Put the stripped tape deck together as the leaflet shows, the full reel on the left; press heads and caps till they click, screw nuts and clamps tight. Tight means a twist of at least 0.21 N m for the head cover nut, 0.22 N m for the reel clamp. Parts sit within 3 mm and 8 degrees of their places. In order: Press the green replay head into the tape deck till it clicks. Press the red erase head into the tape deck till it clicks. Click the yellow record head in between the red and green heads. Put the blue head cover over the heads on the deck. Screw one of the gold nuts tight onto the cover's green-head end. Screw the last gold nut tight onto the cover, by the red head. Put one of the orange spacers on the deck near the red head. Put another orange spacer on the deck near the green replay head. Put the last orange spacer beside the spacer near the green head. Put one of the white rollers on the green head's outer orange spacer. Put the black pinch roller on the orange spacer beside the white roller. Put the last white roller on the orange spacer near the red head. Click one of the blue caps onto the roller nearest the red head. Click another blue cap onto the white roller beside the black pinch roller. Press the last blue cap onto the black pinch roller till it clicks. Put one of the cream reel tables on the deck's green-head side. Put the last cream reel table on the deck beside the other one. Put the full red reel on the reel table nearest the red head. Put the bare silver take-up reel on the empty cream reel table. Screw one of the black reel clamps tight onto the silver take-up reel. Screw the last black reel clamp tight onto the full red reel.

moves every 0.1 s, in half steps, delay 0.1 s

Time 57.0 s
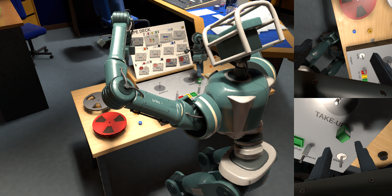C536 R584680551513598483536511592044e652635558 L481623458500600500499500600110e483602391

R497498501515462515500
R497498501512468512500
R497500501512472512500e518494495
R497502501510474511500
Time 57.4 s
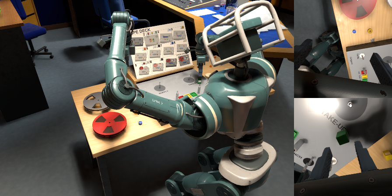C536 R583679551505600496511503599044e655634557 L481623458500600500499500600110e483601391

R498506499507480510500
R499512497506486507500
R499508497
hold
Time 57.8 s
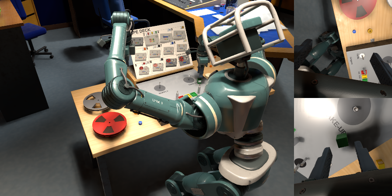C536 R583681551500600501500499600044e658635557 L481623458500600500499500600110e483601391

hold
hold
R500512500500498500500
R500526500
R502538501
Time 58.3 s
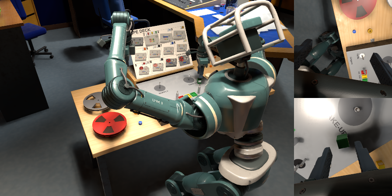C536 R583683551500600501499499600044e658636557 L481623458500600500499500600110e483601391

R503544499
R501540498
R500532500498498499500
R500516500
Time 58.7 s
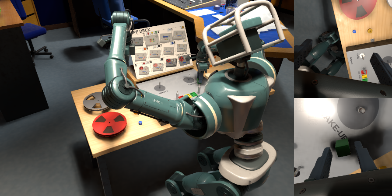C536 R583692551500600500498500600044e658639557 L481623458500600500499500600110e483601391

R500506500500500500500
hold
hold
R500500500500500500460
R500498500500500500460
